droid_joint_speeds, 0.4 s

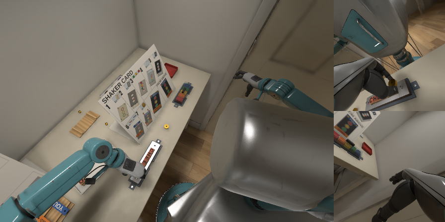R joints -48 56 56 130 41 -47 23, 398 -522 930, 29 -25 -92, 95 -7 32, 96, tips 15 -12 123, 21 106 124, 4 106 125. L joints 95 55 -101 124 115 -67 -77, 313 164 877, 1 1 -100, 72 69 2, 9, tips 15 -30 124, 16 -63 125, 6 -44 63. Torso joints 255. Base. Camera 167 146 1528, 43 -33 -84, -55 -83 4

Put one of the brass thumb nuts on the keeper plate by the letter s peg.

[0.00, 0.00, -0.01, -0.01, -0.01, 0.01, 0.00, 0.00, 0.000, 0.000, 0.000, 0.000, 0.000, 0.000, 0.000, 0.000, 0.000, -0.06, -0.06, -0.06, -0.05, -0.03, 0.04, -0.07, 1.00, 0.000, 0.000, 0.000, 0.000, 0.000, 0.000, 0.000, 0.000, 0.000, 0.003, 0.000, 0.000, 0.000]
